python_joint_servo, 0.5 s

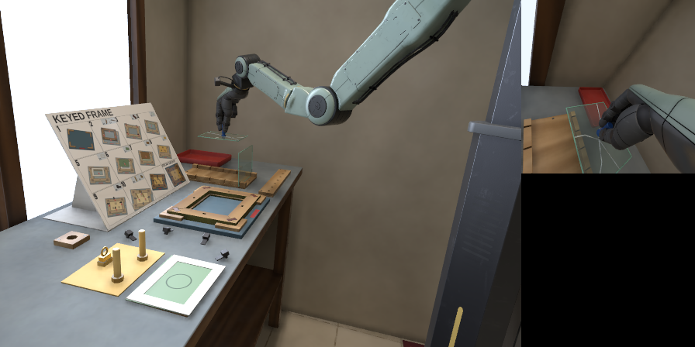R joints -15 37 75 -11 -72 18, 813 182 175, 8 1 -100, 100 -6 7, 2, tips 20 45 149, 31 65 151, 9 67 150, -14 52 68. Torso joints 703. Base. Camera -370 679 374, 84 -47 -28, -47 -88 7
arm.servo_j([-0.260, 0.643, 1.316, -0.197, -1.258, 0.316])
arm.gripper.move(0.002)
arm.move_thumb(0.020, 0.045, 0.149)
arm.move_index(0.031, 0.065, 0.151)
arm.move_middle(0.009, 0.067, 0.150)
arm.move_ring(-0.014, 0.052, 0.068)
torso.move(0.703)
base.move(0.000, 0.000, 0.000)

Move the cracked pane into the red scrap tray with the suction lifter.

arm.servo_j([-0.219, 0.660, 1.272, -0.155, -1.233, 0.289])
arm.gripper.move(0.000)
arm.move_thumb(0.023, 0.058, 0.145)
arm.move_index(0.029, 0.057, 0.147)
arm.move_middle(0.008, 0.062, 0.148)
base.move(0.116, 0.000, 0.001)
